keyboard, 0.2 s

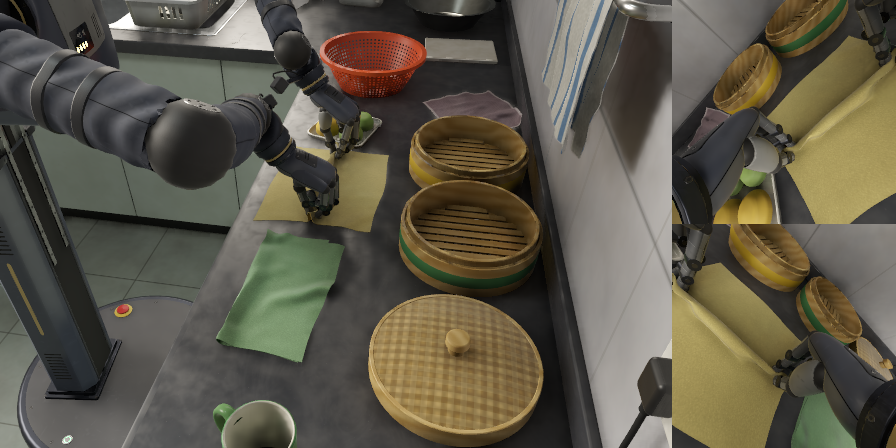R -33 632 825, 0 100 0, 100 0 -3, 0, tips 15 35 125, 25 49 125, 6 51 126, -10 41 66, -22 40 59. L 8 633 1028, 0 100 -1, -93 0 37, 0, tips 15 -36 125, 25 -50 126, 6 -50 126, -10 -40 66, -22 -39 59. Base. Camera 648, 0 63 78, 100 0 0

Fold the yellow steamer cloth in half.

R> thumb 3 21 -14 index -4 -10 -6 middle -1 -11 -7 ring 0 0 -2 little 0 0 -1 L> thumb 2 -13 -7 index -3 5 -3 middle 0 6 -4 ring 0 0 -2
